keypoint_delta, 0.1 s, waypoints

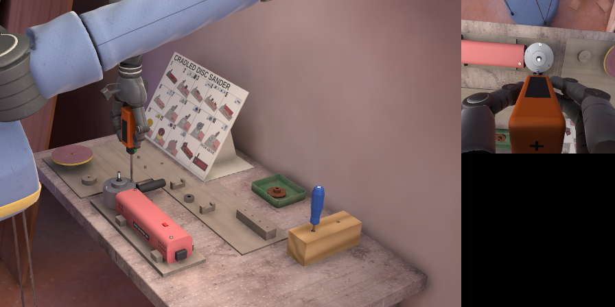R -229 822 1720, 0 100 -1, -59 1 81, 35, tips 0 -30 176, 15 27 177, -15 28 178. Base. Camera 1026, 2 45 89, 100 -5 0

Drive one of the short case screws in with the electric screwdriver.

R500504500490500512509500489t500529490i500476491m500475491 B500500500
